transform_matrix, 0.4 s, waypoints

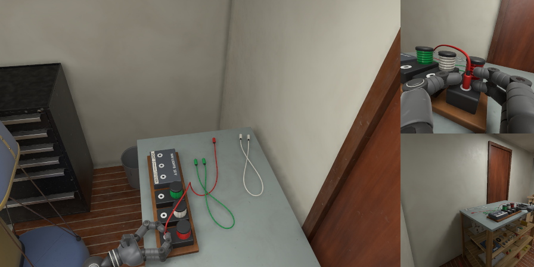R 735 -384 78, 96 28 -1, 28 -96 9, 21, tips 0 -22 159, 15 20 160, -15 22 160. Base. Camera 690 -935 1056, 20 71 -67, 97 -24 3
matrix: -0.017 0.279 0.960 0.735 0.089 -0.956 0.279 -0.384 0.996 0.091 -0.008 0.078; gripper: 0.021; thumb: 0.000 -0.022 0.159; index: 0.015 0.020 0.160; middle: -0.015 0.022 0.160
base: 0.000 0.000 0.000

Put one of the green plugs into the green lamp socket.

matrix: -0.011 0.280 0.960 0.702 0.100 -0.955 0.279 -0.390 0.995 0.099 -0.017 0.111; gripper: 0.026; thumb: 0.000 -0.027 0.158; index: 0.015 0.026 0.160; middle: -0.015 0.026 0.161
base: -0.001 0.000 0.000
